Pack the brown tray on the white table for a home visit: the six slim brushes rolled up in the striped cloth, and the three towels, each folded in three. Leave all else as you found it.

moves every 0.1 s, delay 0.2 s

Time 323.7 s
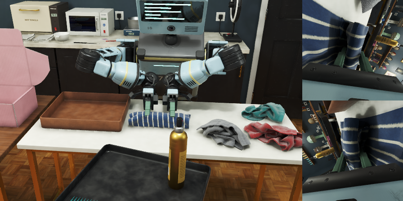C525 R500661544496549413503587549036e431606582 L527660542495549413497413451036e591595563

R500501501510500500497 L500500501511500500497
R500501501512500500496 L500500501512500500496
R500502500513500500500 L500502501513500500500
R500504500514499499500 L500504501514500499497
R500505500514499499500e496493504 L500505502514500499500e509499501
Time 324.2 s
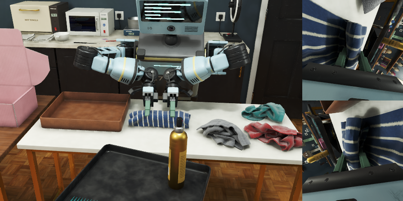C525 R500660544496563422503578563032e428603584 L527659543496563423497422437032e596594563

R500505500515500499500 L500506502514500499500e507499501
R500505500515500500500 L500506500514500500500
R500506500514500500497 L500507500515500500500
R500507500514500499508 L501507501515500500500
R500507500514500499500 L501507500514500499500
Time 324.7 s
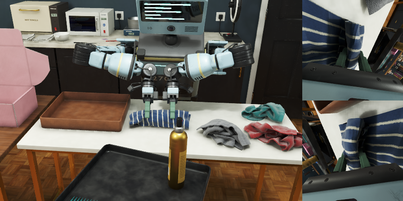C525 R500661544497580440504560580032e426600586 L527660543497580439496439421031e601593564

R500504500514500499497 L500503499513500499497
R500504500513500499500 L500503500513500500500
R500504500512500500497 L500503500513500500497
R500503500509500500500 L500502499509500500500
R500501499504500500497 L500501499504500500497
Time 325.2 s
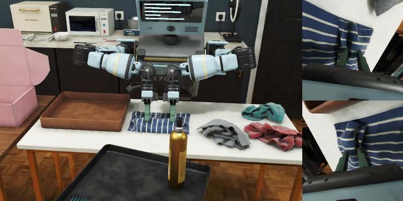C525 R499663544498592461505539592024e427601585 L527663543498592462495461408023e604596563

R500501500501500500500
R500501500500500500497 L500501500500500500497
R500500500 L500500500
R500500499500500500497 L500501500500500500497
hold
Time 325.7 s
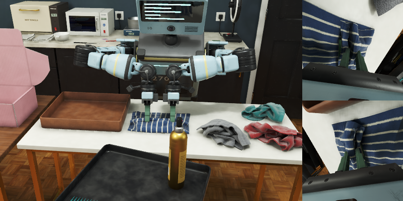C525 R500664544498594467505533594018e427601585 L527663543498594467495467406018e605598563

R500500500
hold
R500500500500500500512 L500500499500500500515
R500500499 L500499498
R500499498500500500520 L500499498500500500523
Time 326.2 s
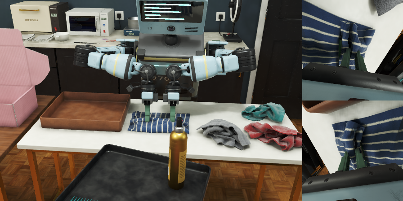C525 R500664544498594467505533594018e427601585 L527663543498594467495467406015e605598563

R499500498 L500499498
R499502497501500500514 L500500499501500500514
R500502495 L500500502
R500503495502500500515 L500501504502500500514
R500503497502500500500 L500501504502500499500
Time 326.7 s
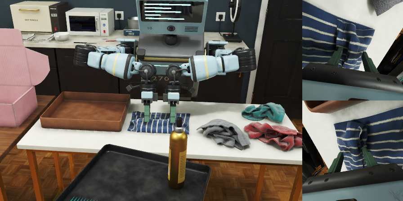C525 R499663543498595468505532595055e427601585 L527662543498595468495468405056e605598563

R500504499502500500515 L500501502503500499514
R500503501502500500500 L500500501503500500500
R500502501502500500514 L500500500502499500515
R500501500502500500500 L500500500502499500500
R500501499502500500512 L500500501502500500512
